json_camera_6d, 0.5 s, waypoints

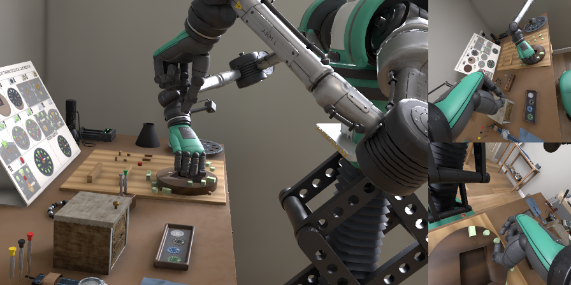R -59 95 1121, -10 96 25, 49 27 -83, 12, tips 18 28 107, 17 66 108, 7 43 74, -10 40 66, -22 40 59. L -50 -64 787, -9 96 26, 59 26 -77, 0, tips 14 -41 123, 18 -52 126, 6 -44 68, -10 -42 60, -21 -40 54. Base. Camera 1206, 10 -96 -26
{"right": {"position": [-0.059, 0.095, 1.121], "rotation": [0.866, -0.034, 0.499, 0.489, 0.266, -0.831], "gripper": 0.012, "thumb": [0.018, 0.028, 0.107], "index": [0.017, 0.066, 0.108], "middle": [0.007, 0.043, 0.074], "ring": [-0.010, 0.040, 0.066], "little": [-0.022, 0.040, 0.059]}, "left": {"position": [-0.050, -0.064, 0.787], "rotation": [0.804, -0.080, 0.589, 0.588, 0.261, -0.766], "gripper": 0.000, "thumb": [0.014, -0.041, 0.123], "index": [0.018, -0.052, 0.126], "middle": [0.006, -0.044, 0.068], "ring": [-0.010, -0.042, 0.060], "little": [-0.021, -0.040, 0.054]}, "base": [0.000, 0.000, 0.000]}

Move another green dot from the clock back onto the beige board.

{"right": {"position": [-0.060, 0.105, 1.123], "rotation": [0.866, -0.036, 0.498, 0.489, 0.266, -0.831], "gripper": 0.006, "thumb": [0.018, 0.033, 0.106], "index": [0.018, 0.061, 0.108], "middle": [0.006, 0.044, 0.073], "ring": [-0.010, 0.040, 0.066], "little": [-0.022, 0.040, 0.059]}, "left": {"position": [-0.050, -0.064, 0.787], "rotation": [0.804, -0.080, 0.589, 0.588, 0.261, -0.766], "gripper": 0.000, "thumb": [0.015, -0.043, 0.122], "index": [0.019, -0.049, 0.125], "middle": [0.006, -0.044, 0.068], "ring": [-0.010, -0.042, 0.060], "little": [-0.021, -0.040, 0.054]}, "base": [0.000, 0.000, 0.000]}
